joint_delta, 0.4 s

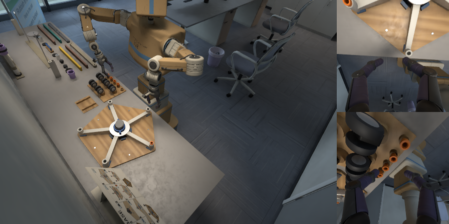R joints 101 45 -120 120 -50 13 -47, 279 -198 88, -21 35 -91, -86 -51 0, 57, tips 0 -40 146, 0 34 147. L joints 130 58 -124 130 -78 15 -106, 300 358 188, 1 0 -100, 11 -99 0, 44, tips 0 31 146, 0 -30 146. Torso joints 503. Base. Camera 837 942 1067, -50 -41 -76, -72 69 9

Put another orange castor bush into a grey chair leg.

R500502500502500498499492t500506500i500500500 L499501500497501502498501t500501500i500500500 B500500500
